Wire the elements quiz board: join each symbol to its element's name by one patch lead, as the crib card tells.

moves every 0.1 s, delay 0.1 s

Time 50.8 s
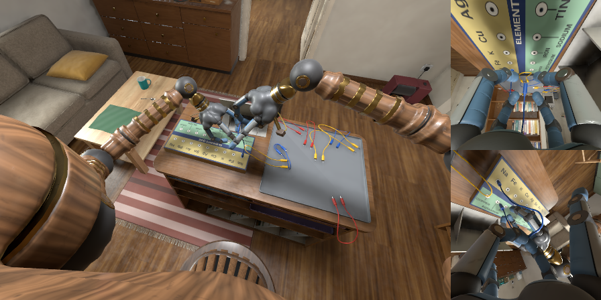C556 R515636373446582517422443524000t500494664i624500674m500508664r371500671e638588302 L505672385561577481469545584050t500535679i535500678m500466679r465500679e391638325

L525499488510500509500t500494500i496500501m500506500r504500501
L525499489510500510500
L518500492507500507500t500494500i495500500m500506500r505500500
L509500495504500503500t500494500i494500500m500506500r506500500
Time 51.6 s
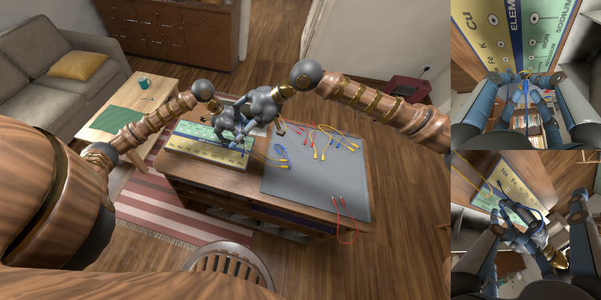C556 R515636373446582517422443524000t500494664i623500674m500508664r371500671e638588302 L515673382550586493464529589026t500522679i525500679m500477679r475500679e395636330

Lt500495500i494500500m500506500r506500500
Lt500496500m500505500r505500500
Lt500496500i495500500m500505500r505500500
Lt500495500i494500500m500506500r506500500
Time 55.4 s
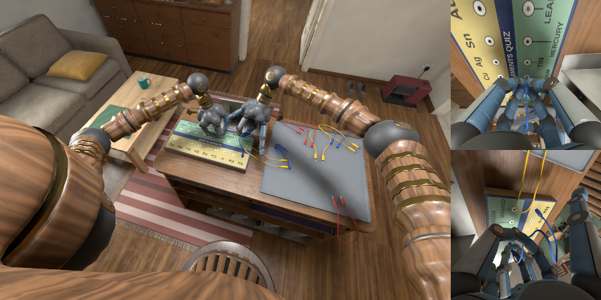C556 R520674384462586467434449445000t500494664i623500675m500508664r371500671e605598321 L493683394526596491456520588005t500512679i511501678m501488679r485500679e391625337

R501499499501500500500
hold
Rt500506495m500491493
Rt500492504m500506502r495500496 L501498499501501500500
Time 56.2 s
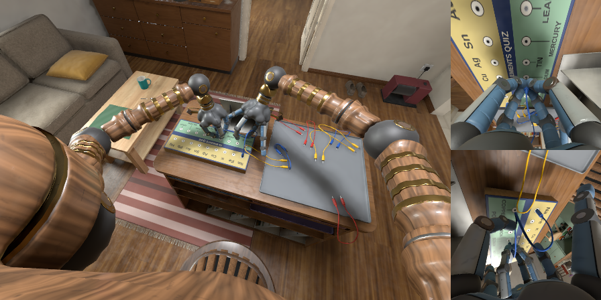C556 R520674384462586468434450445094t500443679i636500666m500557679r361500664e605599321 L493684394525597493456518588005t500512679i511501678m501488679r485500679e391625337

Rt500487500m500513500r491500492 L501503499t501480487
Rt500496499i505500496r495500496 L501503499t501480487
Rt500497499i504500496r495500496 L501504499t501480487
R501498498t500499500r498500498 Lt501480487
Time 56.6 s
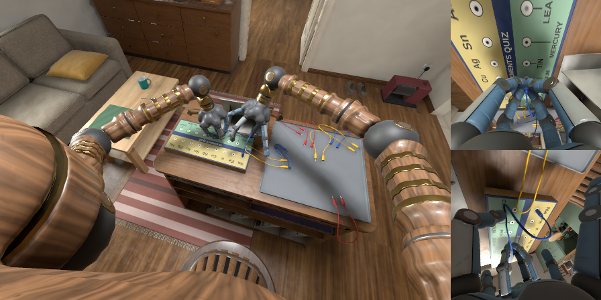C556 R520674384462587468433450445118t500431679i643500661m500569679r355500658e605599321 L493685394525597493457518588005t500512679i511501678m501488679r485500679e392626337

R501497499i504500496 Lt501480487m496531478
R501494499r499500499 Lt501480487
R500491498 Lt502480487
R500487498 Lt502480487
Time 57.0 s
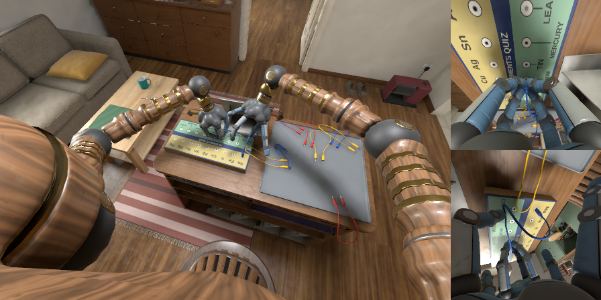C556 R520672384462587468433450445120t500430679i642500661m500570679r356500659e606598321 L493685394525597493456518588005t500512679i511501678m501488679r485500679e392626337

R501485499 Lt502480486
R501486499 Lt502480487
R501490498 Lt502480487i477499485
R501494498 Lt502480487
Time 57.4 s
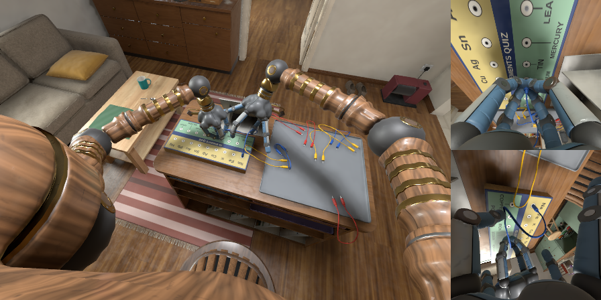C556 R520666384462587468433450445120t500430679i642500661m500570679r355500659e607596321 L493685394525597493456518588005t500512678i511501678m501488679r485500679e392626337

Lt502480487
R500499499 Lt502480487
Lt502480487r532499478
R500499499 Lt502477485i473499481m496536473r536499474
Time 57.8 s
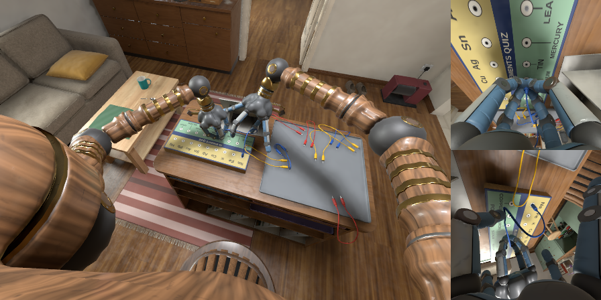C556 R520666384462587468433450445120t500430679i642500661m500570679r355500659e607596321 L493685394525597493456518588005t500512678i511501678m501488679r485500679e392626337

R501494499 L501503499500500500500t502474482i468499477m496540468r540500469
R501487499e499491503 L501506499499500500500t502473481i467499476m496540467r540500468
R501476499e501485504 L501508498t502473481m496541467r541500468
R501466498e502484504 L501511498t502473481i468500476
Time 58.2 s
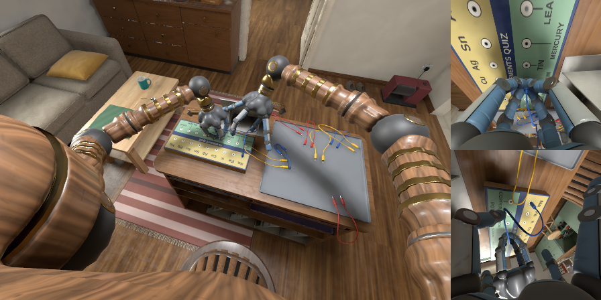C556 R520660384462587468433450445120t500430679i642500661m500570679r355500659e608592322 L493686394525596492456519588004t500512678i510500678m501488679r486500679e392626337

R502458498e503481504 Lt502473481r541500467
R505454497e504478504 Li464500471m499539469r539500470
R512454495e509480500 L501504499
R520456492e515480496 L502501499
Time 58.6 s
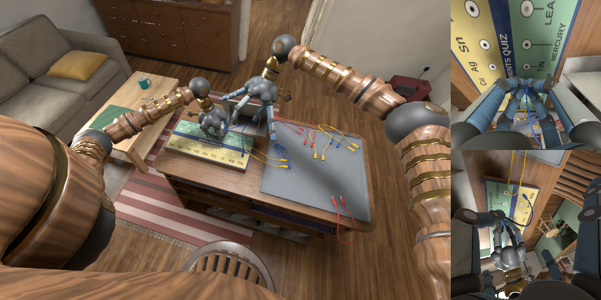C556 R523641383462587468433450445120t500430679i642500661m500570679r355500659e612583322 L493687395525596492457519588004t500512678i510500678m502488679r485500679e392627337

R529463486500501498500e523482490 L502501498500500501500
R537472482500504495500e529483485
R542480479500506494500e532486481
R544486477500506493500e532485479
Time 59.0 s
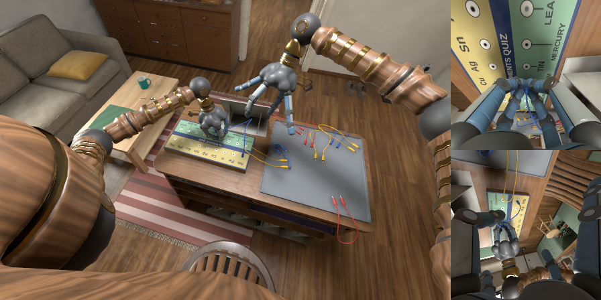C556 R538628377466590472427456448120t500430679i642500661m500570679r355500659e626575315 L493687394525597492456518588004t500512678i510501678m502488679r485500679e392626337

R545490477500506492500e530486478
R545492477500507492500e529488476
R545494477501507492500e529489473
R546496476501506492500e527490473
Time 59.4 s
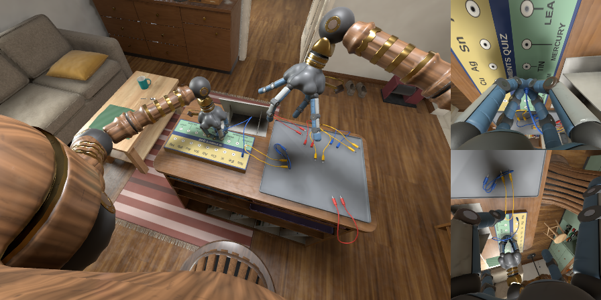C556 R557625367474594477417466456120t500430679i642500661m500570679r355500659e641569302 L492688394525597492456518588004t500512678i510501678m502488679r485500679e392627337

R545496476500506492500e525487473
R545496477500507492500e523488473
R545496477500507492500e522488471
R545497476500506491500e520487471
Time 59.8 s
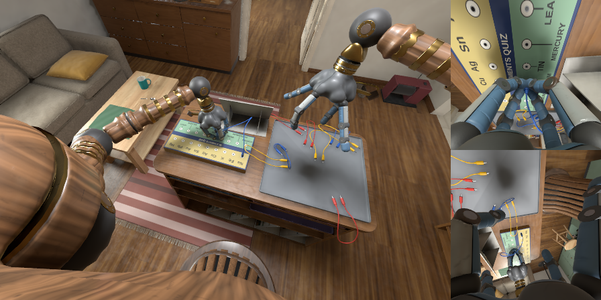C556 R578623357483597480409477465120t500430679i642500661m500570679r355500659e653563288 L492687394525597492456518588004t500512678i510501678m502488679r485500679e392627337

R544498476501506491500e518488471
R544497477501507492500e517490470
R544497477500507492500e516489469
R544498476500507492500e515489468
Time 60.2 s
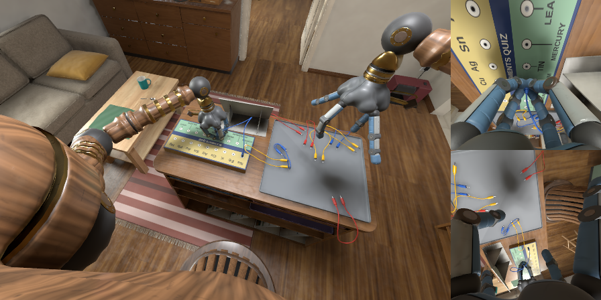C556 R598622347493598483404489475120t500430679i642500661m500570679r355500659e662557273 L492687395524597492456518588004t500512678i510501678m502488679r485500679e392626337

R544498476501507491500e513491469 Li464499471m497539469
R543498477501506491500e512490468
R543499477501506492500e509489470
R542498477501507492500e508490470
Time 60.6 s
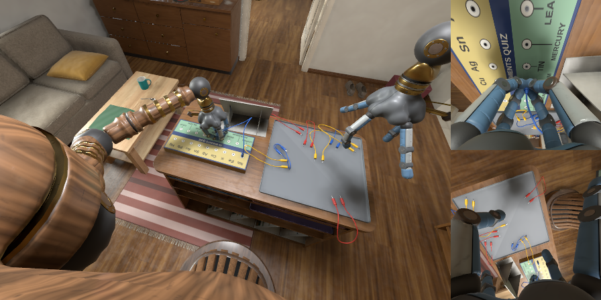C556 R618622338504599486401502485120t500430679i642500661m500570679r355500659e667553257 L492687395524597492456518588004t500512678i510501678m502488679r485500679e392626337

R537498479500507492500e506491475
R531499483500506492500e503491483
R521499488501505493500
R513499492501503495500
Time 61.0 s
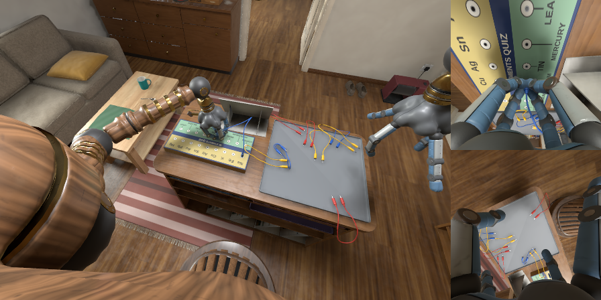C556 R632621330513598486401513495120t500430679i642500661m500570679r355500659e670549247 L492687395524597492456518588004t500512678i510501678m502488679r485500679e392626337

hold
R501499499
hold
hold
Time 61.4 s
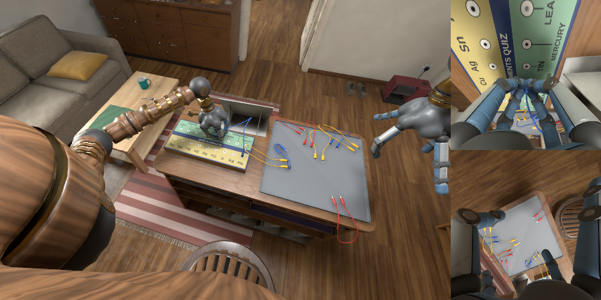C556 R634621330515598486401515495120t500430679i642500661m500570679r355500659e670549246 L492687395524597492456518588004t500512678i510501678m502488679r485500679e392626337

hold
hold
hold
R499500499
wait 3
R492499502500503500500t500506500i504500497m500494500 Lt500486492i480499488m498522487r522500487
R482500507501506500500t500511500m500489500 L501500499t500501500i499500500m500501500r501500500
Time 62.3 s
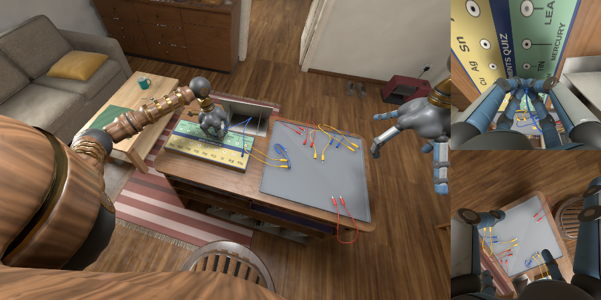C556 R633621330515598486401515497118t500431679i643500660m500569679r355500659e670549247 L492687395524597492456518588005t500512678i510501678m502488679r485500679e392626338

R470502512502510500500t500512500m500488500 L501494499i501500500m500499500r499500500
R461504516502513501500t500512500m500488500e492503532 L500486499t500501499i501500499m500499499r499500499
R456506518503514501500t500512500m500488500e489503537 L500473499t500501499i501499499m500499499r499500499
R454509518503515501500t500513498m500487499e488507538 L500462498t500502499i501500498m500498499r497500499
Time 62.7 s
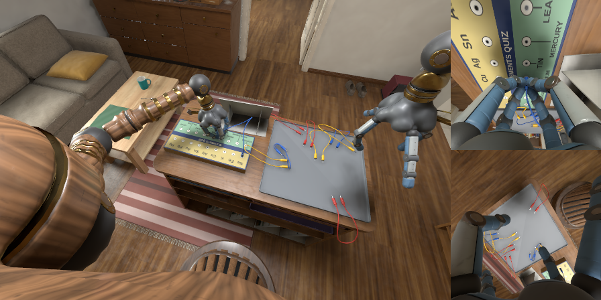C556 R617623337512598487402514516087t500447679i646500658m500554679r355500659e666550259 L492681394525597492456518588009t500515678i513501678m502486679r484500679e391624338

R455513517503516501500t500513492m500487494e487512538 L499458499t500508500i509500500m499491500r492500500
R457516517503516501500t500512489m500488490e487513535 L500457499t500513501i515499501m499486500r486499500
R458520517504515501500t500511487m500489487e486514533 L500457499499500497500t500517500i519499501m499482500r483500500
R459523516504515502500t500512491m500489489e484517533 L500457499498500494500t500513500i515499501m499486500r488500500
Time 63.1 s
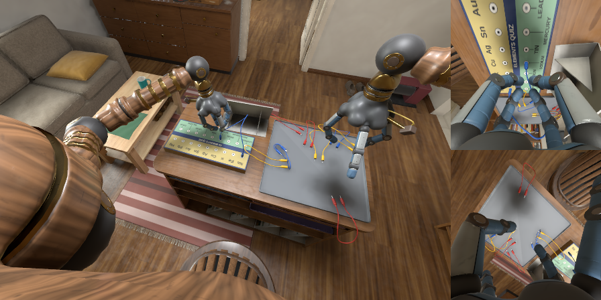C556 R597631345508599488409512540055t500463668i646500657m500538669r355500659e660554275 L493662394526596492457519588034t500528679i526500678m501474678r472500679e389617343

R460526515503515502500t500509495m500489494 L501457499497500493500t500507500
R463529514503515501500m500489497 L504459498497501492500
R465533513504515501500m500489499 L513464495497501491500e503495507
R468535512504515501500t500502500m500489500e485524522 L522470492496500491500e508497509
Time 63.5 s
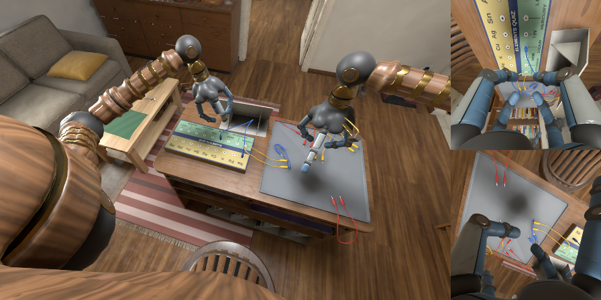C556 R580645352505599491422509561033t500472663i646500657m500525663r355500659e653564288 L496644393537592489460527587050t500535679i534500679m500466679r465500679e389613344

R471537511504515502500t500503500m500495500e485525519 L531484489496500491500e514506507
R474539510504515502500t500504500m500495500e486527516 L535496488497500492500
R478542508504516501500t500505500 L529502490498500494500
R481544507504516501500t500505500 L518502493499500495500
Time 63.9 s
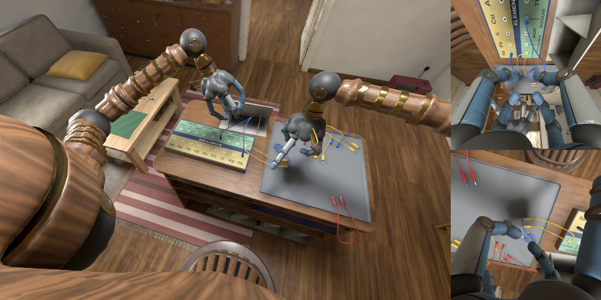C556 R568662357502600494439505579022t500476663i646500657m500518663r355500659e646575295 L509640389547587484463535586050t500535679i535500679m500466679r465500679e394615346

R485545505504515501500t500505500 L509501496
R489543503504513501500t500501499m500499499r499500499e491531502
R494533501503510501500t500502498i498500502m500496497r500500499e494522500
R499522499502507501500t500502500i499500500m500501500r498500498e498514498
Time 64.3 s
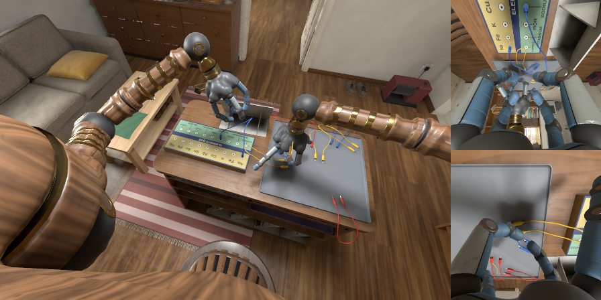C556 R563681359500600498456502590016t500480662i646500658m500516662r357500660e642588297 L512641388549586484464537586050t500535679i535500679m500466679r465500679e396617346

R501511498i500500499m500501501e500507498
R501502499501501500500i501500499m500502501r497500497e500504499
Rr495500496
hold
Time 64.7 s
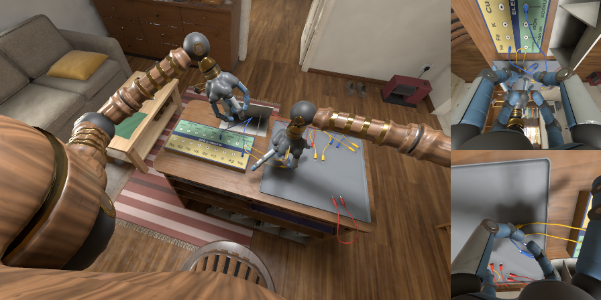C556 R563683359500600499459501591015t500482663i646500657m500517663r358500661e642590297 L512640388549586484464537586050t500535679i535500679m500466679r465500679e395617346

hold
Rr497500497
hold
R501499499
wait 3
R500509499501500500500
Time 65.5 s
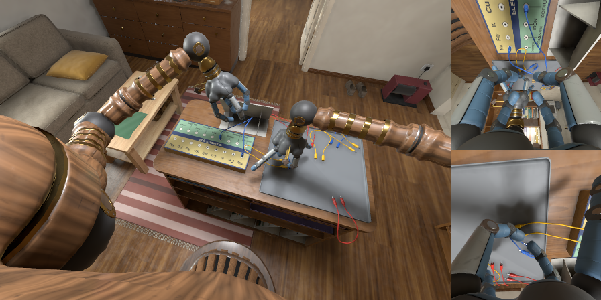C556 R563683359500600499459501591015t500482663i646500657m500517663r356500660e643589296 L512640388549586484464537586050t500535679i535500679m500466679r465500679e396617346

R500518498
R501524498
R501527499
R500527499501499500500e493515501
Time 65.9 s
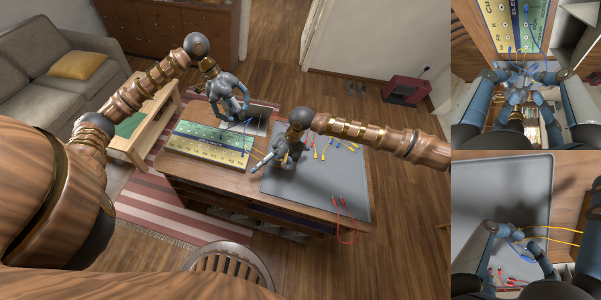C556 R563692359500600500459500591015t500482663i646500657m500517663r356500660e641596296 L512640388549586484464537586050t500535679i535500679m500466679r465500679e396617346

R500526498e494512501
R500519498
R500512499
R500505499
